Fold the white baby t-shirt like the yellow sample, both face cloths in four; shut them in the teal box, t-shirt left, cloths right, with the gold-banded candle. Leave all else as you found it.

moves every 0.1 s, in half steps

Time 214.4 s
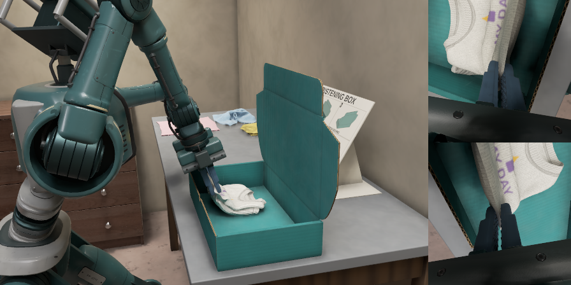C517 R494610494530595499594470519006e455492464 L489610520533593483407530481006e458560603

hold
R500500500
hold
hold
R496504499500500503500 L499504502499502504500
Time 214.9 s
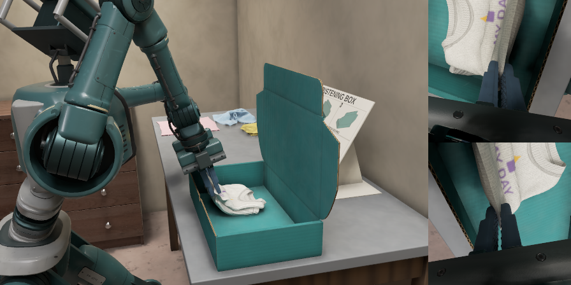C517 R494610494530595499594471519006e456492464 L488610520533593483406529480006e458560603

R493508499499500507500 L497510500497502508500
R491514498499500512500 L493516499497500510500
R491518498497500513500 L490518497497500513500
R491520498498500516500 L491520498496500518500
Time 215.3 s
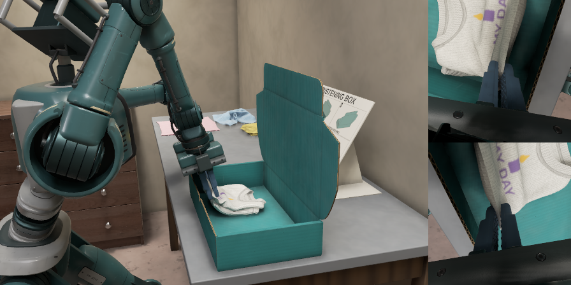C517 R493612494524597498595476520006e461494463 L487612520528594481405524480006e458562604

R491522498495500519500 L493522499497500520500
R496522499496500522500 L496522499496500522500
R498520499496500522500 L498522499496500522500
R500518500497500520500 L500518500497500520500
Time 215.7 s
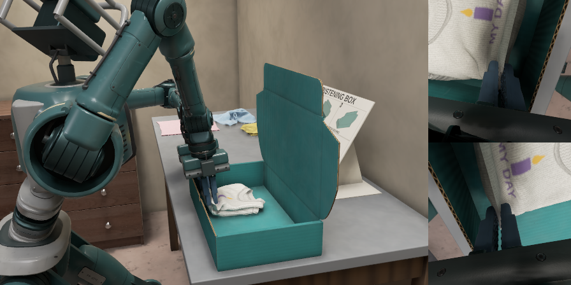C517 R491617494509599495598492520006e473499458 L486617520512597478402508480006e458565604

R500516500496500518500 L500516500496500518500
R500512500497500513500 L500512500497500513500
R500508500497500510500 L499510502499500512500
R500504500
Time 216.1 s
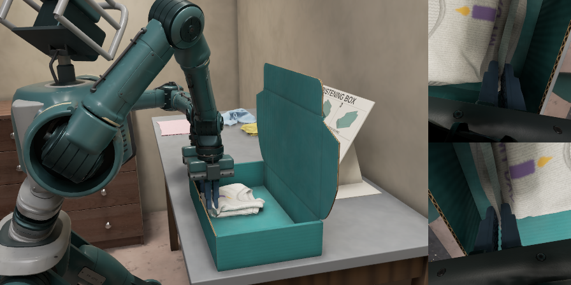C517 R491619494499600493598502521006e481504455 L486620520502597476402497480006e458567603

hold
hold
hold
R504500501 L504500501
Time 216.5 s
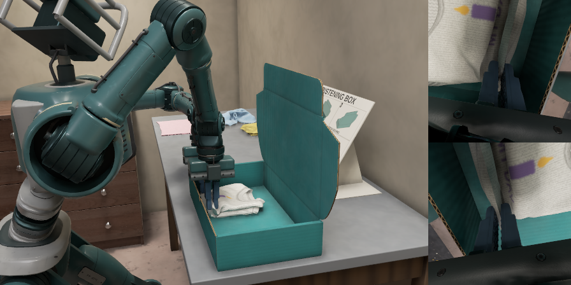C517 R491620494498600492598503521006e481504455 L486620520501597476402496480006e458567603

R509500502 L509498502
R512498501 L510498503
R509498502 L510498503
hold
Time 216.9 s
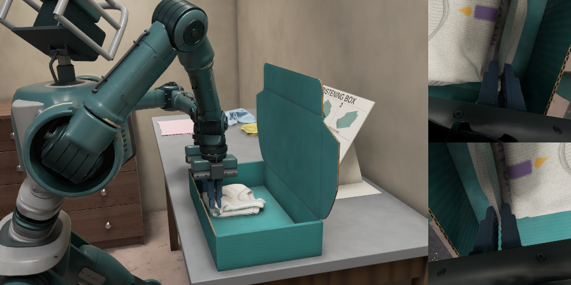C517 R493619494498600492598503521006e482505454 L488619520501597476402496480006e458567603

R503500500
hold
hold
hold
R500500500500500500526 L500500500500500500526
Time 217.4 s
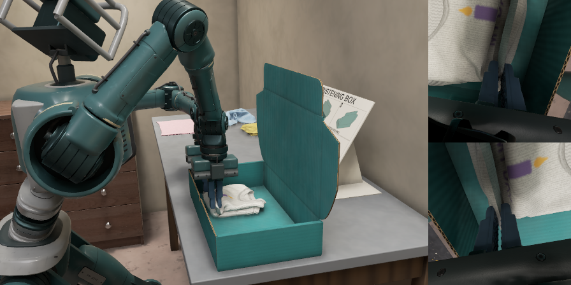C517 R493619494498600492598503521006e482505454 L488619520501597476402496480006e459566603

hold
hold
hold
hold
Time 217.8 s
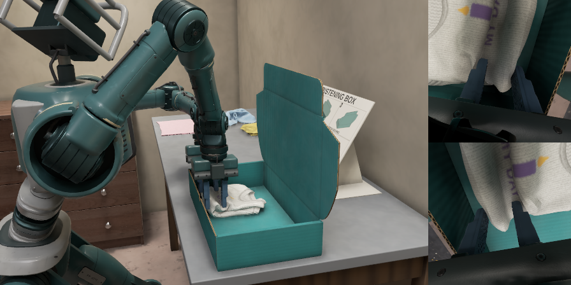C517 R493619494498600492598503521032e482505454 L488619520501597476402496480032e459566603

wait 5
R496486499 L497490500
R491468498 L494480501
R492444497 L494464501
R497430498 L493454502
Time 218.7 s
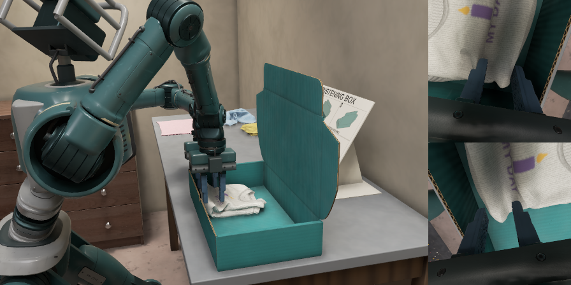C517 R492615494498600492598503521032e479501451 L487616521501597476402496480032e458565603

R501424496e483482474 L496448505e496468505
R501428493e481478450 L498448506
R501440488502490501500e485486448 L498448509
R501454486504480501500 L497452510
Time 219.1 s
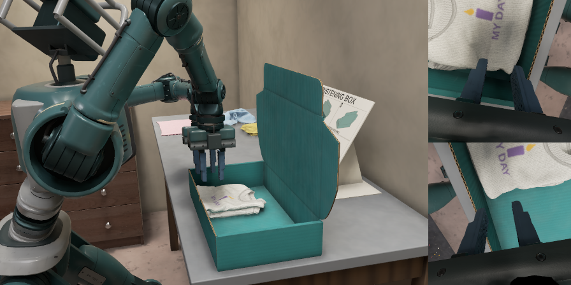C517 R492600493499600493598503521032e475497441 L487606522501597476402496480032e458559604

R504460482503474500500 L499452514503498500500
R504466482503476500500 L499462514506496502500
R503478487502484501500 L498476509506496502500
hold
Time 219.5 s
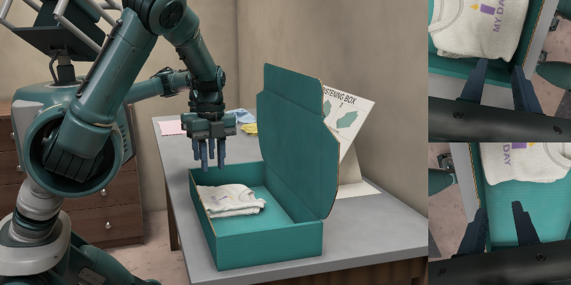C517 R493591489499600495592503538032e474495432 L486597524501598479403496478032e457555604

hold
hold
L500500500
R501498498500498500540 L500498503500500500540
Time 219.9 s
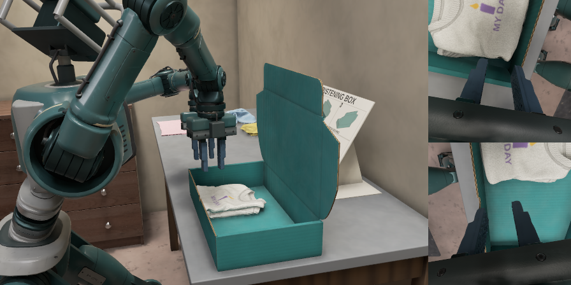C517 R493591489499600495592503538032e474496432 L486596524501598479403496478032e457554604

R503488490501490498540e507506472 L499486514504496501540
R504476478503480500540e512514446 L497472526510492500540
R505472468503474500540e516522431 L497464533513490500540
R506472464503472500540e514528427 L498464539513490503540
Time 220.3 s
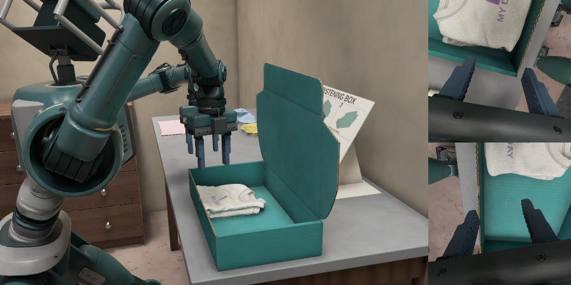C517 R494588485500600496587502549059e476498423 L485592529502599484404497473065e456551605

R505476461503474500540e514534424 L497466546513488503540
R506482457503474500540e510536426 L496470548513490503536
R506486454503474500533e503534431 L495472552514490501500
R504490452502474501500e501536434 L496474553513490503500
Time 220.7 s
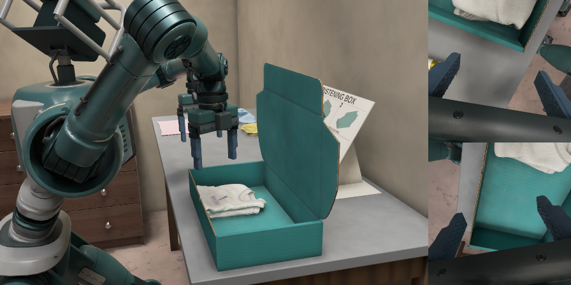C517 R495583477501600499576500565095e478505407 L485585539501600494406499466101e452546607

R505494458502478501500e502536443 L499480547512492501500
R505496468502484501500e502530456 L497488536509494502500
R502498481500492500500e500516477 L498496519
L499498507
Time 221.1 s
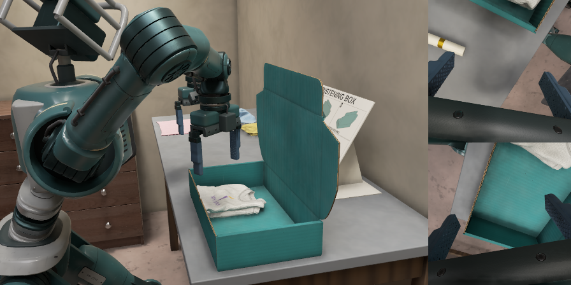C517 R496582470500600500567500574110e478511398 L484582546500600500408500461110e448545610

hold
L500500500
R500500500500500500500 L500500497500500500480
R500500500500494500500 L504502488500502500500
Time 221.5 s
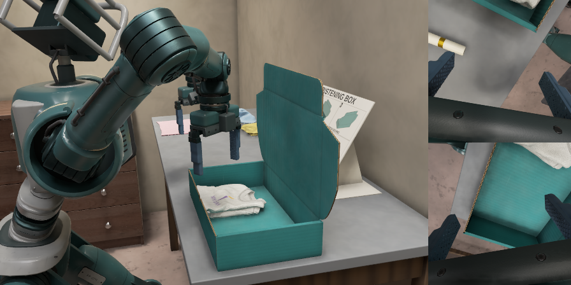C517 R496582470500600500567500574110e478511398 L484582546500600500408500461110e448545609

R498498499500488500500 L511502476
R497498495500480500500 L518504461500504500500
R495498493500474500500 L522508449499506502500
R495498493500472500500 L522512446499506502500e542494459
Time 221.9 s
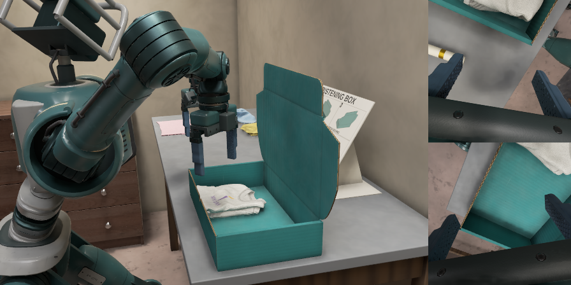C517 R496582469500600500559500581110e478513397 L487583541500600500407500464090e455544604

R494496495500472500500 L522516446500506500500e539494460
R494496495500472500500 L521516450500506500500
R494498495500472500500 L520520452499506502500
R495498493500472500500 L519522456499506502500
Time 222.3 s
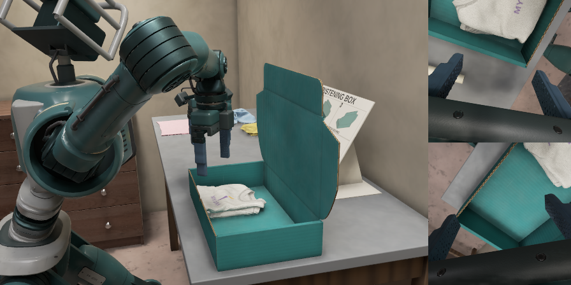C517 R494581468500600500539500592110e479514395 L492587529498600500405498468090e463544596

R495496493500472500500 L519524459500506500500
R495496493500472500500 L517526462500506500500
R495496496500472500500 L517528465499506502500
R495496496500472500500 L517528465
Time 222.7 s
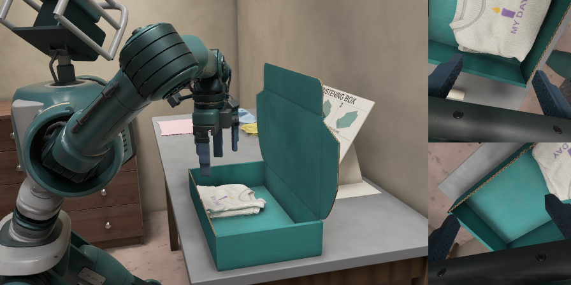C517 R493580467501600500522500598110e479516393 L495591521498600500404498472090e469547589

R494498495500472500500 L516528467500506500500
R493498492502472501500 L516532470500506500500
R495498493502472501500 L515536474499504502500
R494496495500472500500e497502495 L515542474499504502500
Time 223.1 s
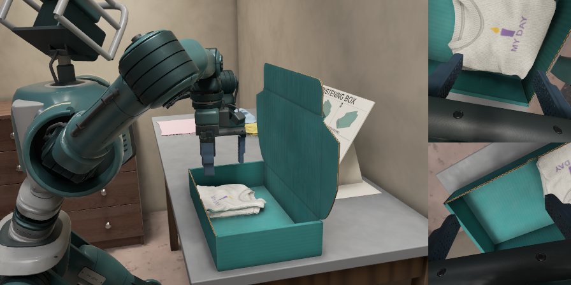C517 R492580465500600501499499600110e479518391 L499598514496600499403496475090e473550583

R494496495498470499500e495500496 L513546477499504502500
R494496495500472500500e497504495 L509550482e510518485
R495498493500472500500 L507550491500502500500
R495496493500472500500 L504550495500502500500
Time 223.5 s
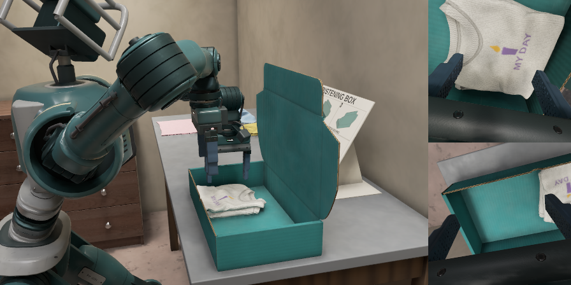C517 R491579464500600500479500598110e478519390 L502608511495600499403495478090e475554580

R494496495500472500500 L500550500
R495498496499478502500 L500542500
R497498498500484500500 L500532500
R498500499500492500500 L500516500
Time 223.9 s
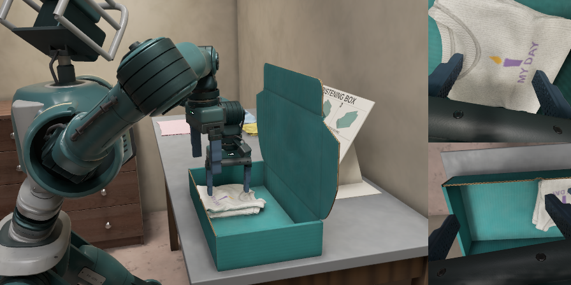C517 R490578463500600500463500593110e478520389 L502617510495600499403495478090e475559579

hold
R500500500
hold
L500500500
L500504500
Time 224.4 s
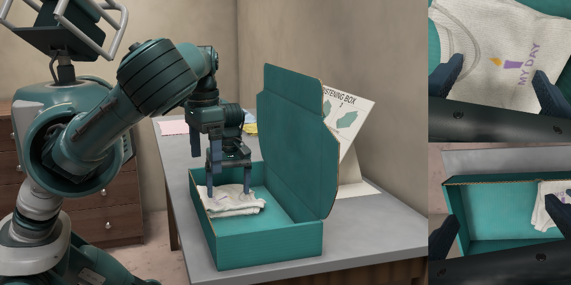C517 R490578463500600500462500592110e478520389 L502618510495600499403495478090e475560580

L500508500
L500510500
L500510500
L500510500
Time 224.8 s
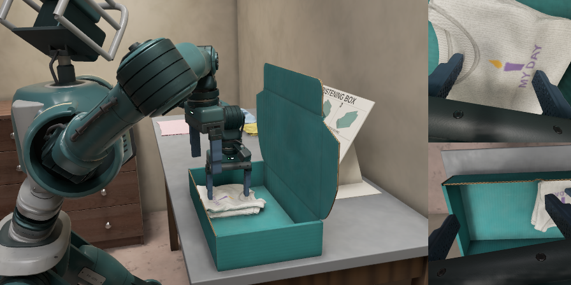C517 R490578463500600500462500592110e478520389 L502620510495600499403495478090e475561580

L500510500
L500510500
L500510500
L500510500
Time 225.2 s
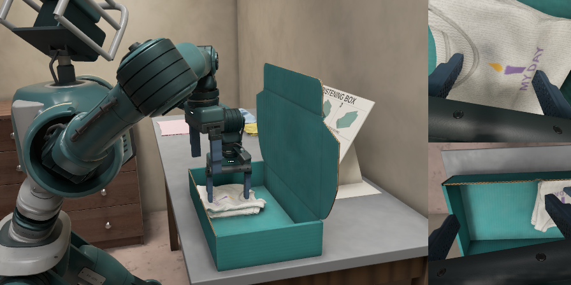C517 R490578463500600500462500592110e478520389 L502622510495600499403495478090e475562580

L500508500
L500506500
hold
hold
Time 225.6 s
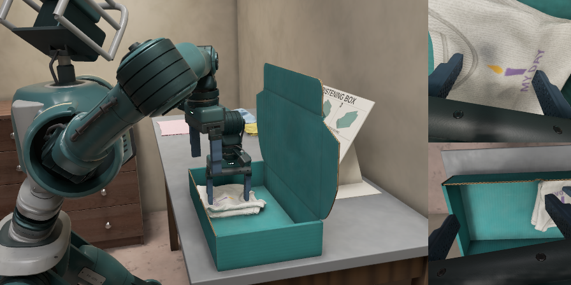C517 R490578463500600500462500592110e478520389 L502623510495600499403495478090e475562579

hold
L500502500
L502504501
L504504501
L508504499
L514502498
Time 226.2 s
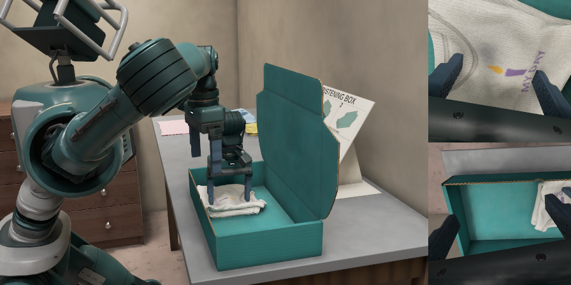C517 R490578463500600500462500592110e478520389 L502623510495600499403495478090e475563579

L516502500
L517502501
L517502501
hold
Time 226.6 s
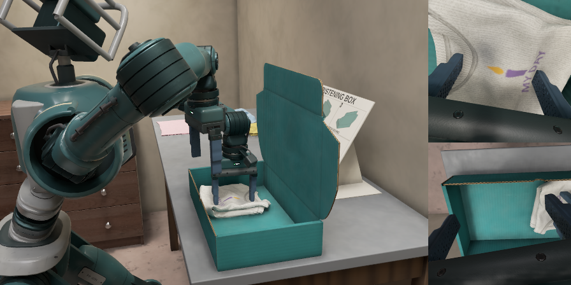C517 R490578463500600500462500592110e478520389 L506623510495600499403495478090e476563578

L506498499
L503486500
L500476500
L500480500
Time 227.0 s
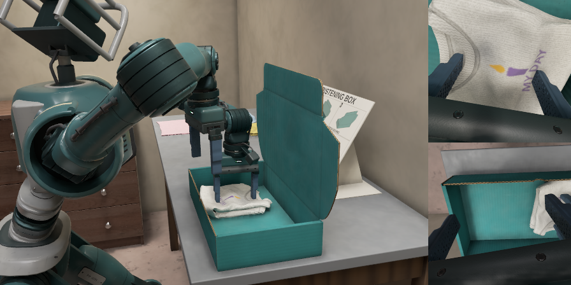C517 R490578463500600500462500592110e478520389 L506621510495600499403495478090e476562578

hold
hold
hold
R501500498 L498484499500500500520
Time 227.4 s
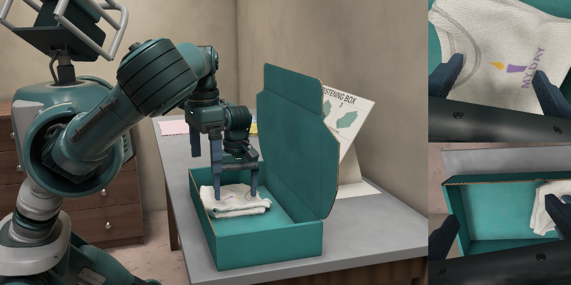C517 R490578463500600500462500592110e478520389 L506620510495600499403495478090e476561578

R501498498 L498466499e498476503
R501498496500502500500 L497446500
R501496496500504500500 L494436501
R501496496500504500500 L490432503500496500500
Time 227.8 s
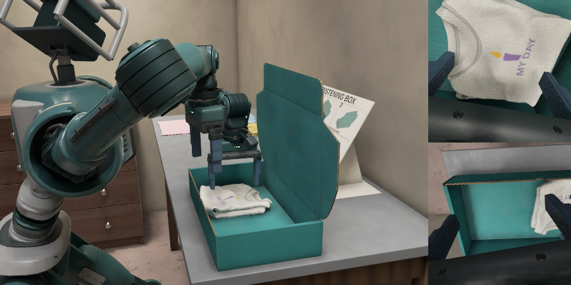C517 R490578463500600500463500593110e478521388 L506610510495600499403495478110e476556578

R501496496500504500500 L488436506501492498500
R501496496500504500500 L480442515500490497500
R501496496500504500500 L474444523500490497500
R500496497500504500500 L467446535501490498500
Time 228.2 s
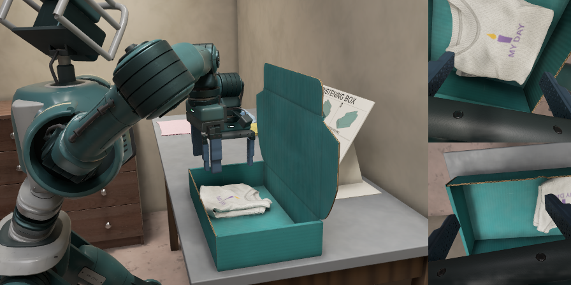C517 R490577462500600500466500594110e477521387 L502598513497600499404497472110e473550582

R501496496500504500500 L461448543501490498500e470468545
R501496496500504500500 L455454551501488498500e463468550
R501496496 L451458553502488497500
R500498497500502500500 L455468548501492498500
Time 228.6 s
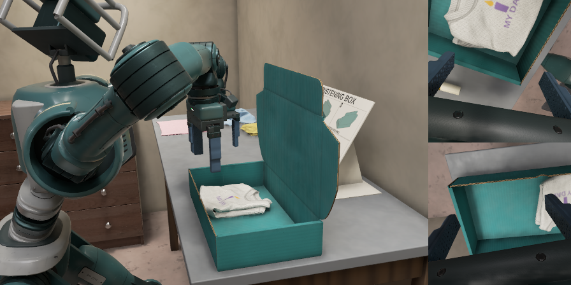C517 R490576461500600500468500595110e477521387 L493588523500600500407500464110e466543592

R500498497500502500500 L466478537500494500500
L483490522
hold
hold
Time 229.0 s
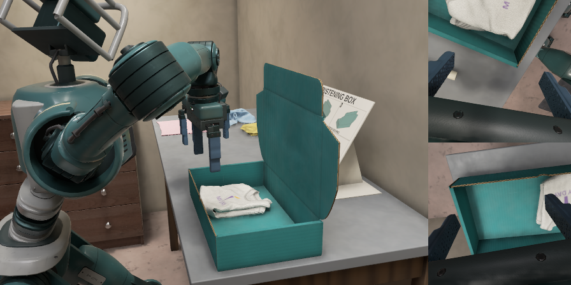C517 R490576460500600500469500595110e476521386 L488585528500600500408500462110e462543597

hold
L511510499500502500470
L524522496500506500500
L538538494500508500500
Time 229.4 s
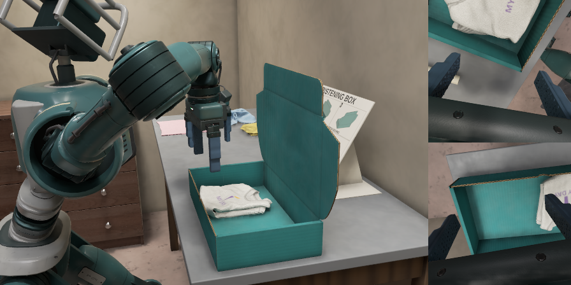C517 R490576460500600500469500595110e476521386 L491588527500600500407500464092e463544596

L543550493500510500500
L545556495500512500500
L539556495500512500500
L531558496500512500500
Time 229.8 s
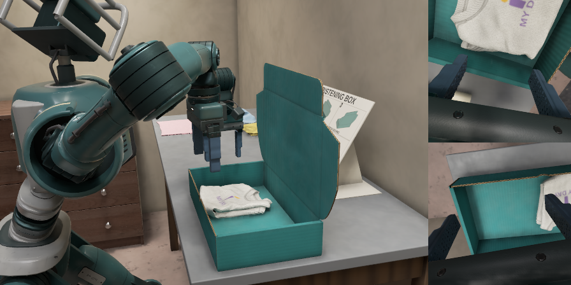C517 R490576460500600500469500595110e476521386 L500599527499600500404499472080e467550593

L524560496500512500500
L517560498500510500500e507526495
L511562499500506500500e504526498
L506564499e504528495
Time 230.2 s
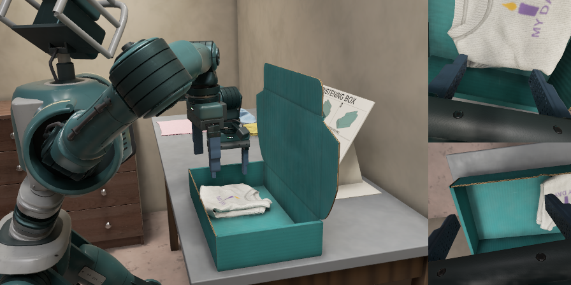C517 R490576460500600500469500595110e477520386 L503612526498600500403498478080e468556592

L504564498e504528498
L503554500
L500538500
L500522500
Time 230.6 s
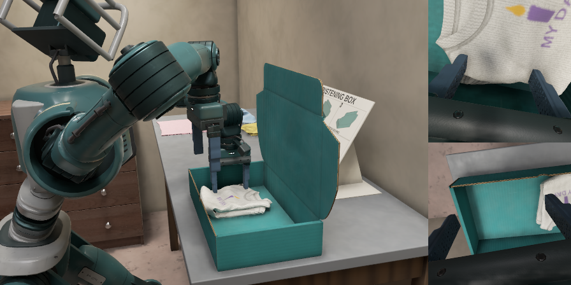C517 R490576461500600500469500595110e476521386 L503622526499600500403499478080e469561591

hold
hold
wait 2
L500504500
hold
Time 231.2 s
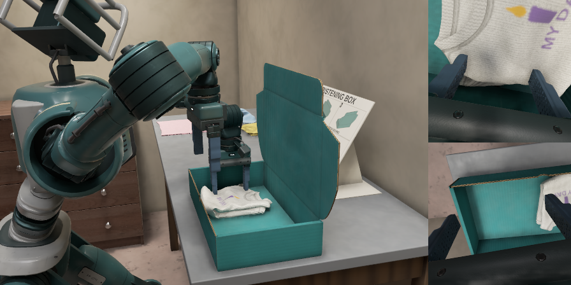C517 R490576460500600500469500595110e476521386 L503622526499600500403499478080e469562591

L500506500
L500506500
L500508500
L500500500
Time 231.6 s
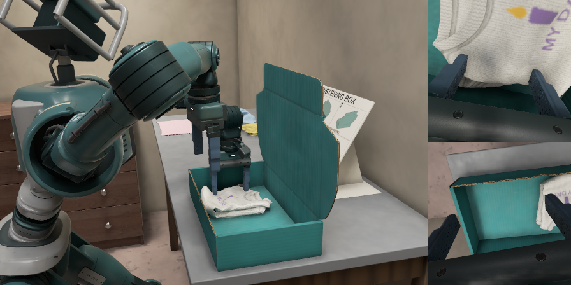C517 R490576460500600500469500595110e476521386 L503623526498600500403498478080e469562591

hold
hold
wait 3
L501502498
L502502494
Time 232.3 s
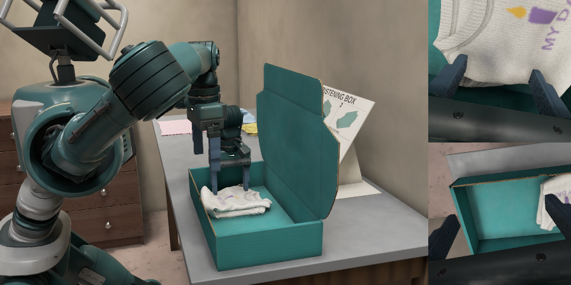C517 R490576460500600500469500595110e476521386 L503623526498600500403498478080e469562591

L502502491
L504500488
L506500489
hold
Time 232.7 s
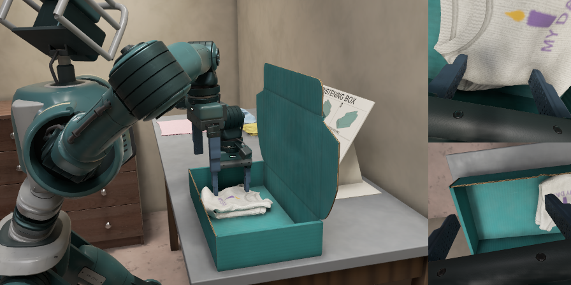C517 R490576460500600500469500595110e476521386 L504623524498600500403498478080e470562589

L502502497
L501498498
L501486498
L501476498
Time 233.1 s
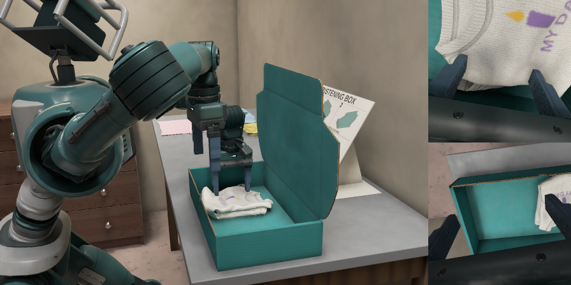C517 R490576460500600500469500595110e476521386 L504622523498600500403498478080e470562589

L500480500
hold
hold
hold
L500484500500500500530
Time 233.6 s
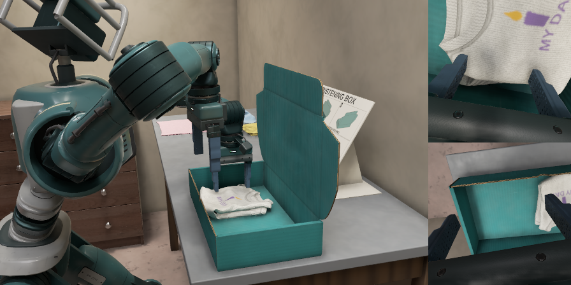C517 R490576460500600500469500595110e476521386 L504619523499600500403499478080e470561589

L500468500
L498448499
L494436498
L491430498500494500500
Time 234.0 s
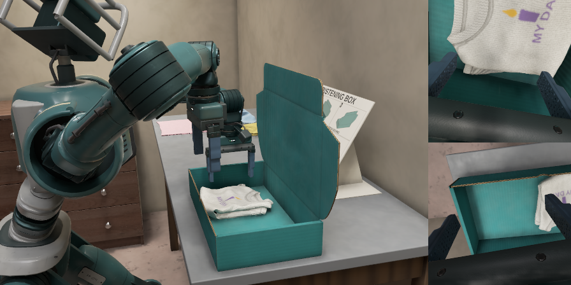C517 R490576460500600500469500595110e476521386 L504609523499600500403499478108e470556589

L487432500500486500500e493460505
L479434504500480500500
L471436505500480500500
L462438506500478500500
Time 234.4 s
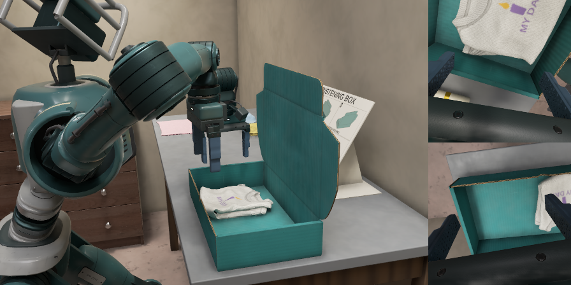C517 R490576460500600500469500595110e476521386 L500595524499600500406499466110e468549591

L458442505500480500500
L462452506500482500500
L471466505500488500500
L482482504500494500500
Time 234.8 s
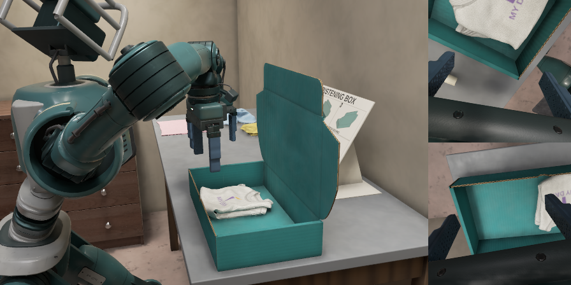C517 R490576460500600500469500595110e476521386 L493586525500600500411500455110e465543593

hold
L500500500
hold
hold
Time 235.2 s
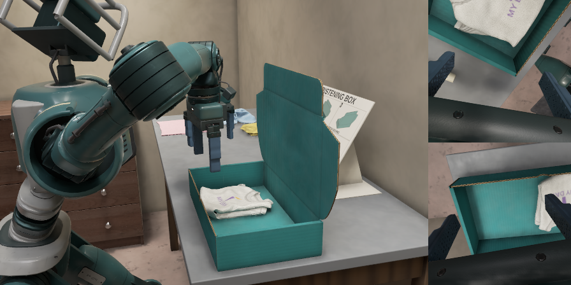C517 R490576460500600500469500595110e476521386 L491585525500600500411500454110e465543593

hold
R505504504501506498460 L503504500500494500460
R509510507501516498460 L506506499500488500460
R516516512504524498460 L508510499500480500460
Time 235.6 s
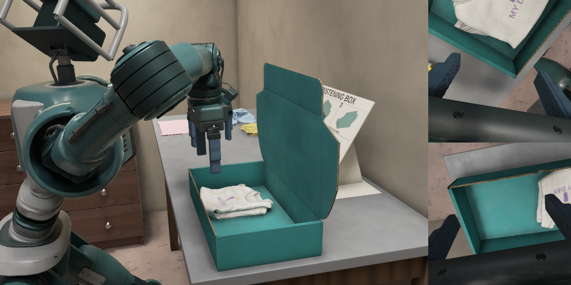C517 R492577461501600501476499597110e477521387 L492585525500600500414500449091e465543593

R520520516504532498500 L511512499500476500464
R524522519505534497460 L513514500500472500500
R524522519505536497460 L513514500500472500500e501498498
R524522519507536498460 L513514500500472500500e501498498
